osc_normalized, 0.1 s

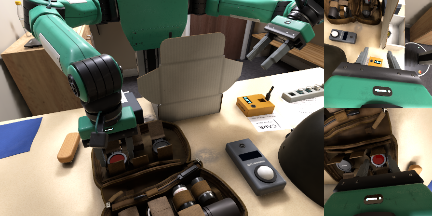R 789 -239 42, 0 -1 -100, 9 -100 0, 55. L 674 183 180, 0 -71 -71, -100 0 0, 56. Base. Camera 1126 -191 406, -80 16 -58, 23 97 -5

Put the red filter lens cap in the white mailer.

[0.000, -0.001, -0.008, 0.000, 0.000, 0.000, 0.00, 0.000, 0.000, 0.000, 0.000, 0.000, 0.000, -0.03, 0.000, 0.000, 0.000]
